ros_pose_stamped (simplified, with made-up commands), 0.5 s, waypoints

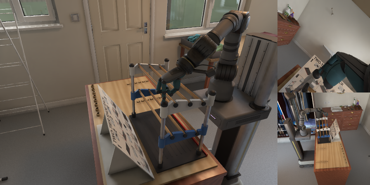R 528 235 373, 25 8 -96, 97 1 25, 0, tips 18 37 67, 14 41 105, 5 36 63. Base. Camera 759 690 704, -25 -82 -51, -95 31 -2
pose: {position: {x: 0.5279, y: 0.2345, z: 0.3731}, orientation: {x: 0.692, y: 0.709, z: 0.118, w: 0.062}}
gripper: {position: 0.0000}
thumb: {thumb_x: 0.0180, thumb_y: 0.0371, thumb_z: 0.0673}
index: {index_x: 0.0143, index_y: 0.0407, index_z: 0.1048}
middle: {middle_x: 0.0048, middle_y: 0.0365, middle_z: 0.0625}
base: {forward: 0.0000, left: 0.0000, turn_left: 0.000}

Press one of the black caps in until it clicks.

pose: {position: {x: 0.5273, y: 0.2344, z: 0.3576}, orientation: {x: 0.693, y: 0.709, z: 0.115, w: 0.061}}
thumb: {thumb_x: 0.0178, thumb_y: 0.0366, thumb_z: 0.0671}
index: {index_x: 0.0143, index_y: 0.0400, index_z: 0.1049}
middle: {middle_x: 0.0048, middle_y: 0.0365, middle_z: 0.0624}
base: {forward: 0.0000, left: 0.0001, turn_left: 0.000}
